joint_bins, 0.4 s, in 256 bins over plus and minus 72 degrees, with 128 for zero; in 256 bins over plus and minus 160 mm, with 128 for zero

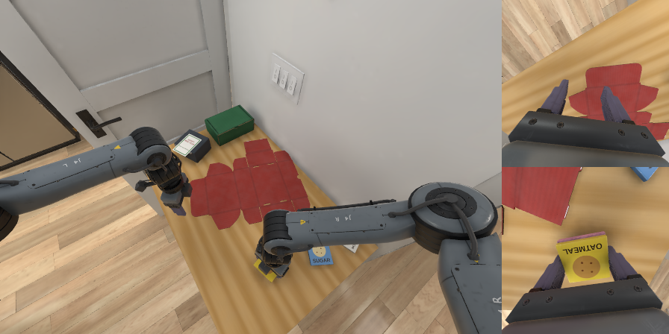R joints 86 14 -118 106 -63 -12 39, 362 -50 37, 0 0 -100, -62 -78 0, 76. L joints 90 41 -103 91 -77 0 49, 517 252 132, 0 0 -100, 100 -1 0, 62. Torso joints 509. Base. Head 4 55. Camera 232 5 771, 57 4 -82, 6 -100 0

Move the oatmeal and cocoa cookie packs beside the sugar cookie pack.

130 129 129 130 126 129 129 197 128 128 128 128 128 128 128 168 128 128 128 128 128 128
